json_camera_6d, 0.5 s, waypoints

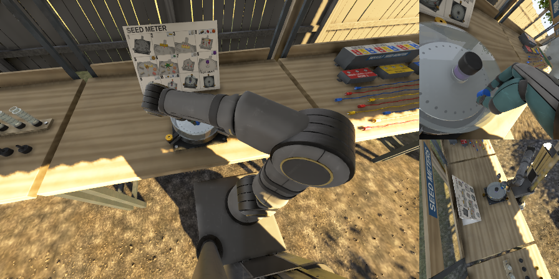R -46 -66 531, 2 51 86, 75 -57 32, 2, tips 16 30 103, 13 52 105, 5 37 53. Base. Head -10 58. Camera 520, 0 -53 -85
{"arm": {"position": [-0.046, -0.066, 0.531], "rotation": [-0.656, -0.644, 0.394, 0.755, -0.573, 0.319], "gripper": 0.002, "thumb": [0.016, 0.030, 0.103], "index": [0.013, 0.052, 0.105], "middle": [0.005, 0.037, 0.053]}, "base": [0.000, 0.000, 0.000], "head": [-0.174, 1.014]}

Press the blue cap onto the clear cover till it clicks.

{"arm": {"position": [-0.046, -0.068, 0.528], "rotation": [-0.654, -0.642, 0.401, 0.756, -0.571, 0.319], "gripper": 0.000, "thumb": [0.020, 0.067, 0.080], "index": [0.022, 0.013, 0.078], "middle": [0.005, 0.037, 0.053]}, "base": [0.000, 0.000, 0.000], "head": [-0.174, 1.014]}
